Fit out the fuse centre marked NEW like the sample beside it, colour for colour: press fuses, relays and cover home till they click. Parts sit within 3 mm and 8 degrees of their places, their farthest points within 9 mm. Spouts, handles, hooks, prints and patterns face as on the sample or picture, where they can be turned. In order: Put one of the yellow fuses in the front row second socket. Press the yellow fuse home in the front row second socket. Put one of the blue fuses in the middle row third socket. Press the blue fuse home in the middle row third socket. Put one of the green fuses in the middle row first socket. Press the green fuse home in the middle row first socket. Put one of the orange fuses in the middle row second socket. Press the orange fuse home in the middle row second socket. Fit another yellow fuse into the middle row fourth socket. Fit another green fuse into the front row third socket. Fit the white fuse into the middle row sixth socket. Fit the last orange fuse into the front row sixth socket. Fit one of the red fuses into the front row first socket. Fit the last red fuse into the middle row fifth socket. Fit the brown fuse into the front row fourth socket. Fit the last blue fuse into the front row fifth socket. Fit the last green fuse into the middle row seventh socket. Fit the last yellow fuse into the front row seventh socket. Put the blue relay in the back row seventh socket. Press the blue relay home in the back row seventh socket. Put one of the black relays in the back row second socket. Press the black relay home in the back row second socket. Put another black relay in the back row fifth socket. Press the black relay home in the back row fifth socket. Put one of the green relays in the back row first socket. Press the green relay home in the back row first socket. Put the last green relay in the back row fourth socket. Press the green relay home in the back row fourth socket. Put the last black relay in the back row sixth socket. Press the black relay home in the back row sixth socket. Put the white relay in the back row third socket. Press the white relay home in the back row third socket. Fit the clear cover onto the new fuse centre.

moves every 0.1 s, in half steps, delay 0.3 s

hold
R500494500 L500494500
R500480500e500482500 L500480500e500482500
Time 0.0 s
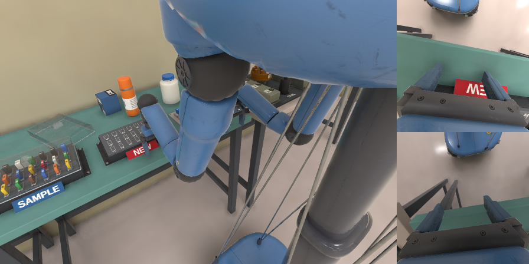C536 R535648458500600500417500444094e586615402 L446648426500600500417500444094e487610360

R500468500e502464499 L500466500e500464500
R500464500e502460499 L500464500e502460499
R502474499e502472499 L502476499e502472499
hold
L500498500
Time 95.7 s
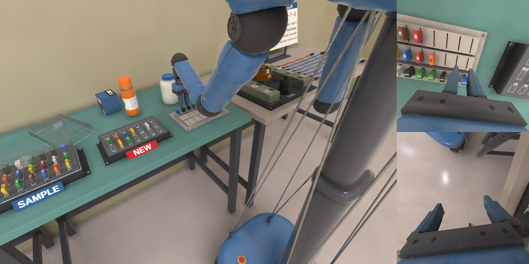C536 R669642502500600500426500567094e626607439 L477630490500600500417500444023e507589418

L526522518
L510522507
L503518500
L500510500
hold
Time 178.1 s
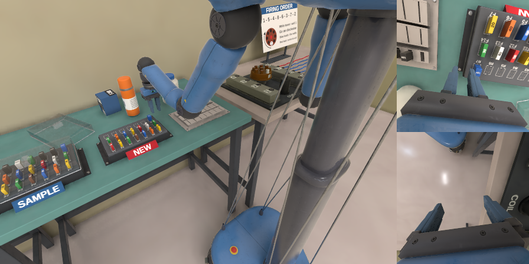C536 R660642515499600500426500567094e617607452 L440629481500600500417500444025e487592421

L579498553502502499500
L568498546
L554502537
L534510524
L518518514
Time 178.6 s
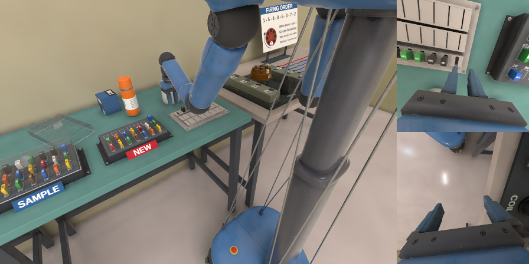C536 R660642515500600500426500567094e617607453 L461630497500600500416500445025e496591427

L508520507
L503516500
L500508497
hold
L500500500
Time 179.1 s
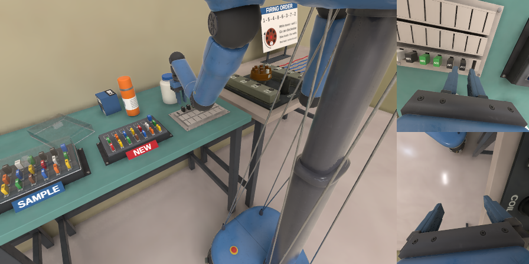C536 R660642515500600500426500567094e617607452 L470633503500600500416500445025e499591430

hold
L498502501
L500514500500498500500
L500526500500496500500
L500538497
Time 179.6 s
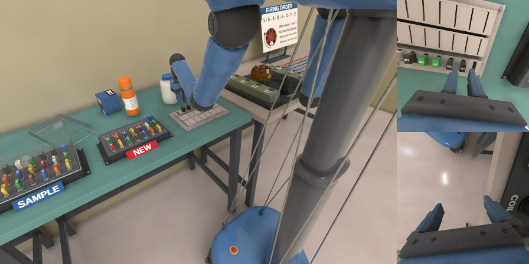C536 R660642515500600500426500567094e617607452 L470634503500600500416500445025e499591430

L499542498
L500534500
L500518500
L500508500
L500502500
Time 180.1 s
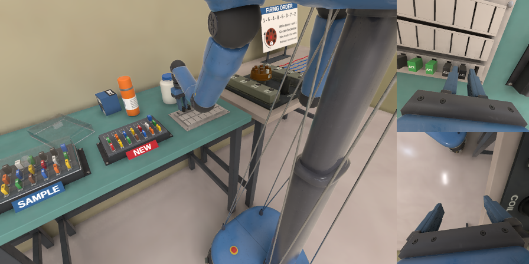C536 R660642515500600500426500567094e617607452 L470643503500600500417500444025e500591429

hold
L500498500500500500475
hold
hold
hold
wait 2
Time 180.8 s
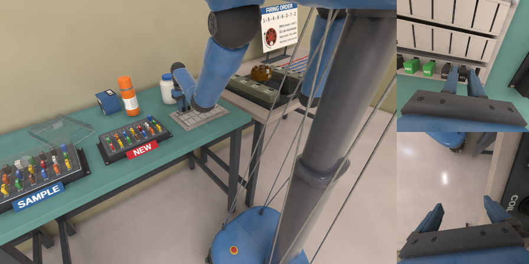C536 R660642515500600500426500567094e617607452 L470645503500600500417500444025e500592429

hold
L500492500
L500480500
L499462498
L495448494
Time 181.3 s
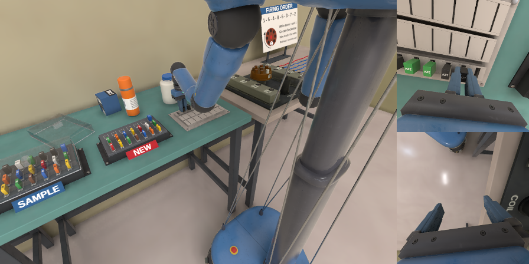C536 R660642515500600500426500567094e617607452 L470644503500600500417500444015e500592429

L482442486
L465444474
L444456460
L427474451
L416488443
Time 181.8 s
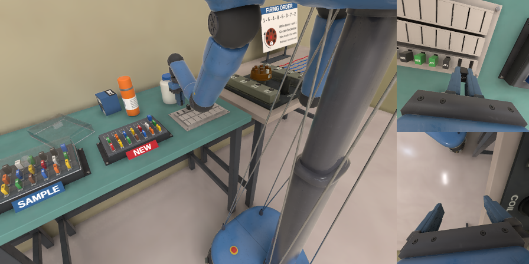C536 R660642515499600500426500567094e617607452 L466630500500600501417500444015e497591429

L414496440
L415500439
L415500439498500501500
L415500439
L414500440
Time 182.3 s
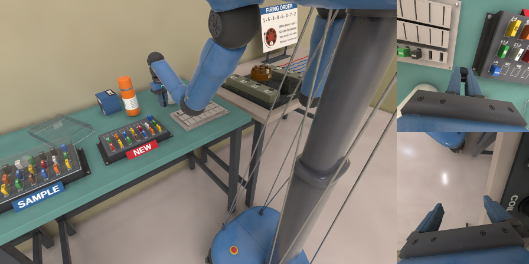C536 R660642515500600500426500567094e617607452 L446627486500600501417501444015e490592424

L414500440
L414500440
L414500440
L415498442
L416498441
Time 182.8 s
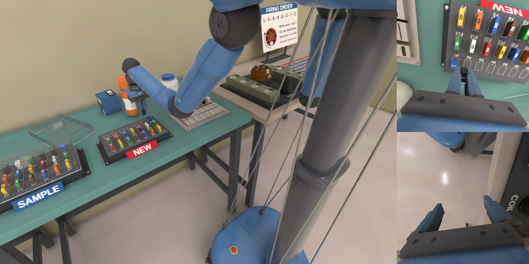C536 R660642515499600500426500567094e617607452 L422627469500600500417500444015e480590418

L418498442
L428500449
L444504460
L465516474
L480526487
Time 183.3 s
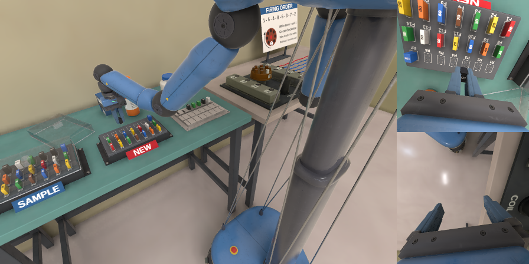C536 R660642515499600500426500567094e617607452 L398627453500600500417500444015e466584413

L494526495
L500518500
L501510502
hold
hold
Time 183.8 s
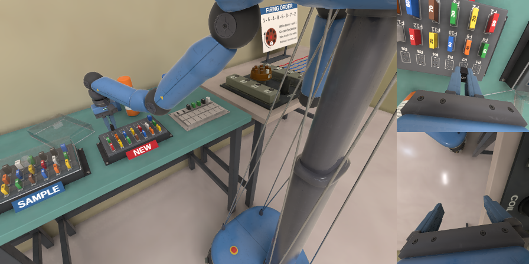C536 R660642515500600500426500567094e617607452 L391632448500600500417500444015e461581411

L500506500
L500512500
L502516499
L502520499
L500518500
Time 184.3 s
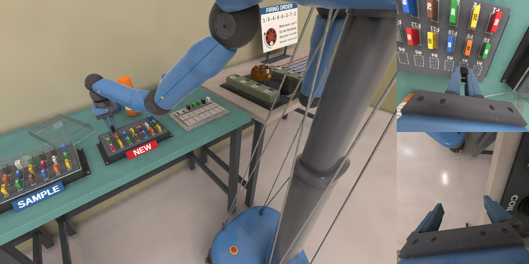C536 R660642515500600500426500567094e617607452 L391634448500600500417500444015e461581411

L502518499
L502520499
hold
hold
hold
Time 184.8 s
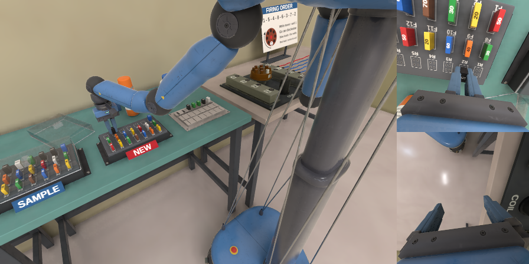C536 R660643515499600500426499567094e617607452 L391636448499600500417499444015e461581410

L500508500
L500502500499500498510
hold
hold
hold
L502496499
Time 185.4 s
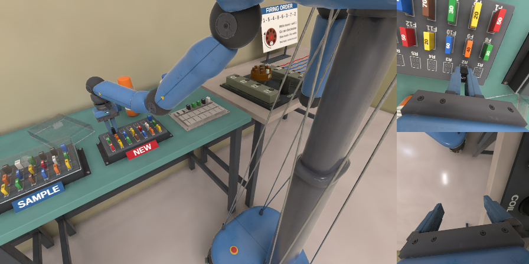C536 R660642515500600500426500567094e617607452 L391637448500600500417500444015e462581411

L502486499
L500476500
L500468500
L500468500
L500480500
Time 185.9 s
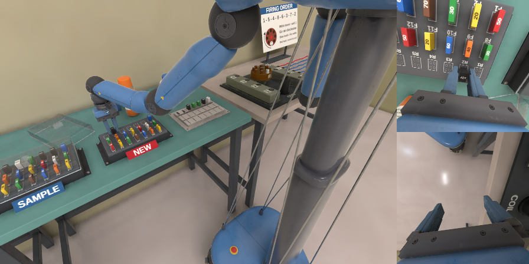C536 R660642515500600500426500567094e617607452 L391636448500600500417500444025e462581411

L500492500
hold
L500500500500500500475
hold
hold
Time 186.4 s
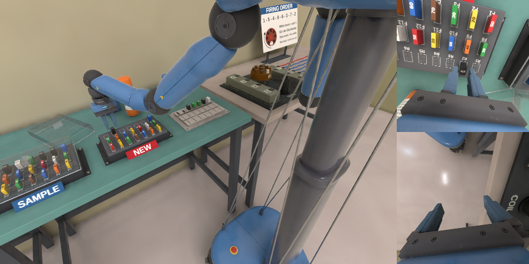C536 R660642515500600500426500567094e617607452 L391630448500600500417500444025e461580411

hold
hold
hold
hold
L502510499
L502522499
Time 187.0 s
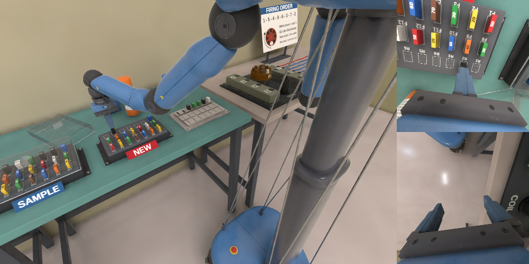C536 R660642515500600500426500567094e617607452 L391630448500600500417500444000e461580411

L500528500
L500532500
L500542500
L498550501
L497554500
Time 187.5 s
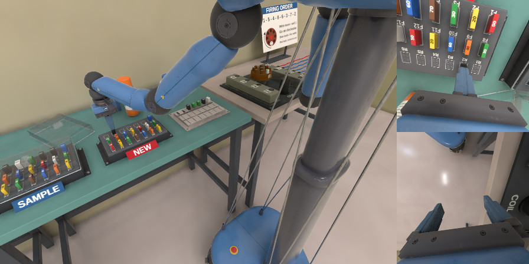C536 R661643515499600500426499567094e617607452 L391632448499600500417499444000e461580411

L490508503500500500510
L490508503500500500505
L492508503501500502500
hold
hold
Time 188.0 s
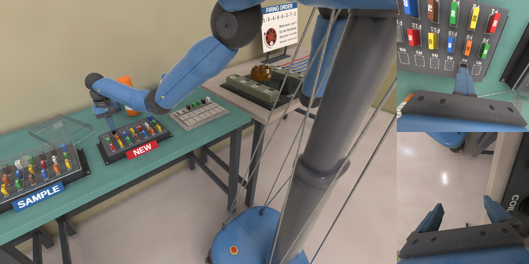C536 R660643515499600500426500567094e617607452 L391633448499600500417499444000e461580411

L497508502
hold
L497504502502500499500
L501500502502500499525
L508494507
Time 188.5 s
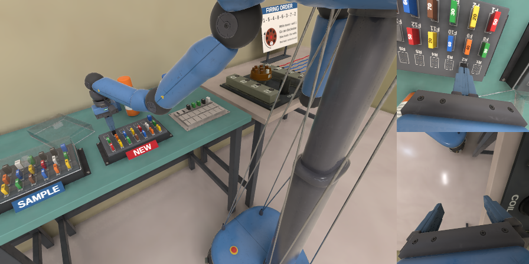C536 R660642515499600500426500567094e617607452 L391633448499600500417499444001e461580411

L519490515
L542488528500500500500
L562492541
L575496551
L584500557
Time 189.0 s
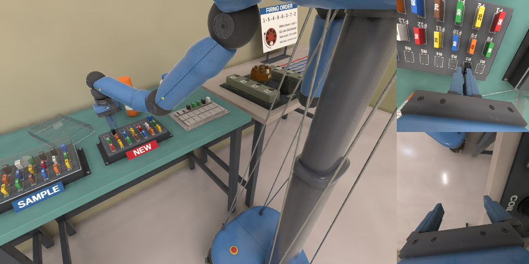C536 R659642515500600500426500567094e617607453 L395631452500600500417500444024e464583412

L586502560
L586500560
L586500560500502500500
L586500560
L586500560
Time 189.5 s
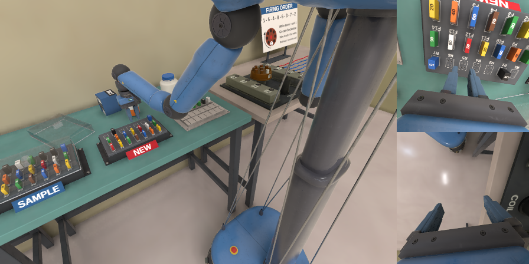C536 R660642515500600500426500567094e617607452 L416631466499600500417500444026e475589415

L586500560
L586500560
L586500560
L586500560500502497500
L585500558
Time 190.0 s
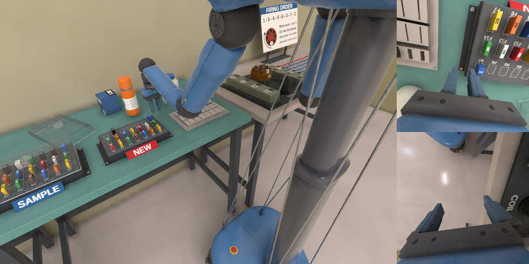C536 R660642515500600500426500567094e617607452 L440631483499600500417499445026e487592421

L586500560
L584498559
L575498551
L562502541
L540510529
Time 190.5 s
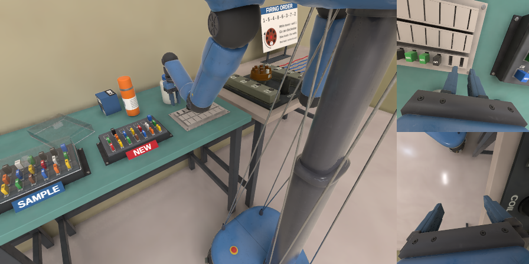C536 R660642515500600500426500567094e617607452 L467631501500600500416500445026e498590430

L522516516
L509518505
L503516500
L499508498
L499502498
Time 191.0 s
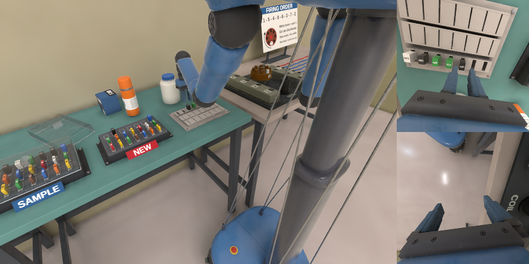C536 R660642515500600500426500567094e617607452 L477634508500600500416500445026e501589433

hold
hold
L502512499500498500500
L503526498500496500500
L503534498
L502536499501498502500
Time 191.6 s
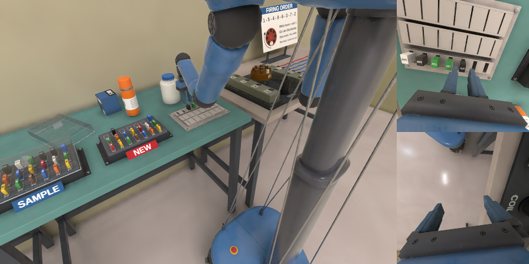C536 R660642515500600500426500567094e617607452 L477635508500600500416500445026e502589433

L500530500
L500518500
hold
hold
L499500498500500500474
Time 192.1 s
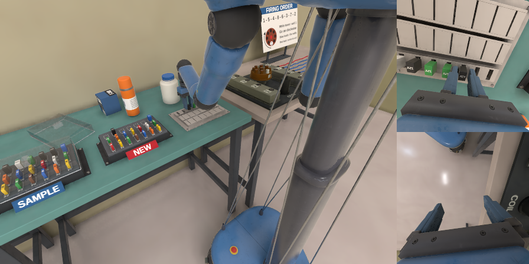C536 R660642515500600500426500567094e617607452 L478644508500600500418500443026e502590432

hold
hold
L500498500
hold
hold
L500498500
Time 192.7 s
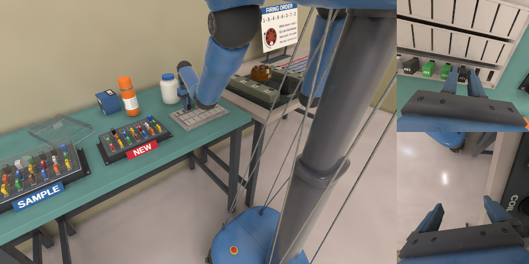C536 R660642515500600500426500567094e617607452 L477645508500600500418500443026e502590432

L500492500
L500482500
L499466498
L498452497
L486444488
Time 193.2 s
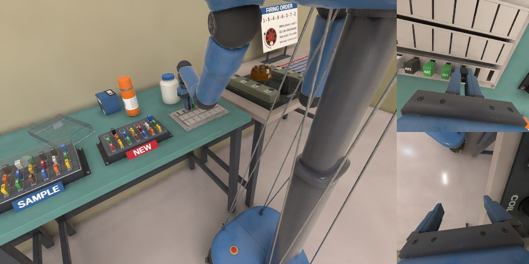C536 R660642515500600500426500567094e617607452 L478644508500600500418500443015e502590432

L471442479
L452454467
L436470456
L427486448
L420496443
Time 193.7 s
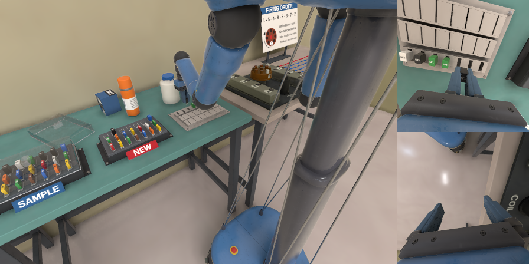C536 R660642515499600500426500567094e617607452 L474631506499600501418500443015e501590432

L416500441
L418500442
L419500444
L419500444
L418500442
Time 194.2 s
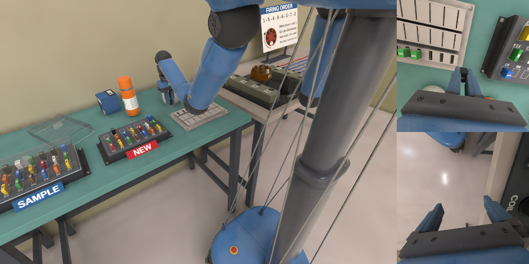C536 R660642515500600500426500567094e617607452 L453627491500600501418500443015e492592425

L418500442500502500500
L419498444
L423498446
L436502453
L453506465
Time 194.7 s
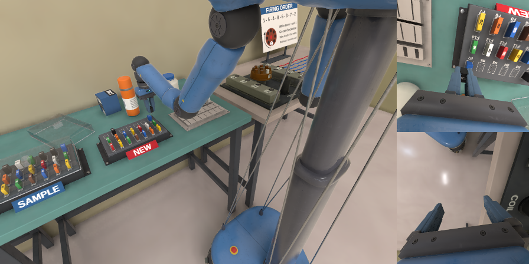C536 R660642515499600500426500567094e617607452 L430627475500600501417500444015e483591419

L470516480
L485524491
L496524498
L502520499
L502510499
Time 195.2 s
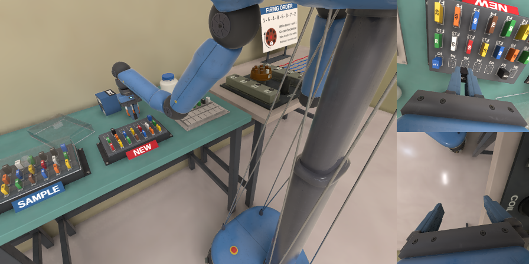C536 R660642515500600500426500567094e617607452 L415629464500600501417501444015e475589415

hold
hold
hold
L500504500
L499512498
L499516498
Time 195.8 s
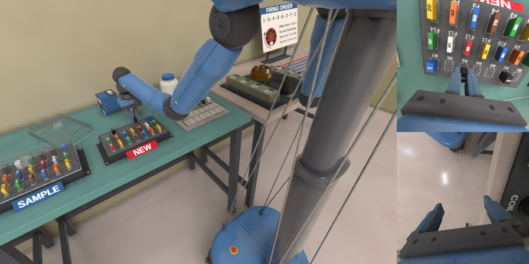C536 R660642515500600500426500567094e617607452 L414633464500600500417500444015e476590414

L500518500
L500518500
L502518499
L502518499
hold
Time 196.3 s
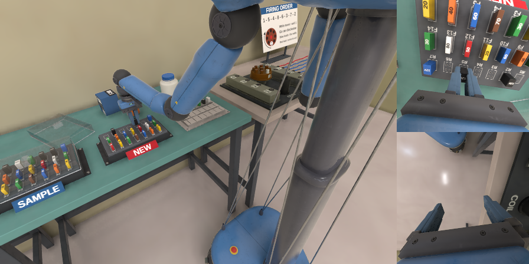C536 R660642515500600500426500567094e617607452 L414636464500600501417500444015e476590414

hold
L499508498
L499502498499500498510
hold
hold
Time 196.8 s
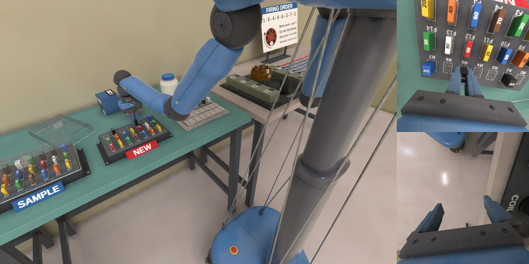C536 R660643515499600500426500567094e617607452 L414637464499600501417500444015e476590414

hold
L502496499
L502486499
L501476502
L500468500
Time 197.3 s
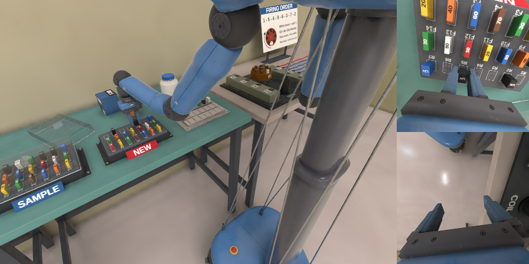C536 R660642515500600500426500567094e617607452 L414637463500600500417500444025e476590414

L500468500
L500480500
L501492502
hold
hold
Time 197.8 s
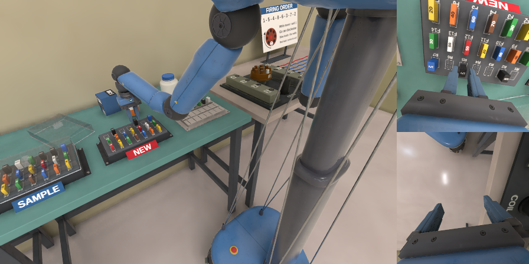C536 R660642515500600500426500567094e617607452 L414630464500600500417500444025e475589415

L500500500500500500475
hold
hold
hold
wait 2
L500502500
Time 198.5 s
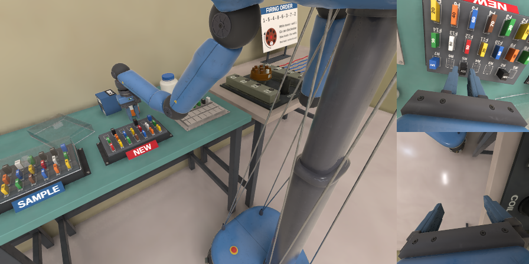C536 R660642515500600500426500567094e617607452 L414630464500600500417500444019e475589415

L500510500
L502520499
L500526497
L499532498
L499542498
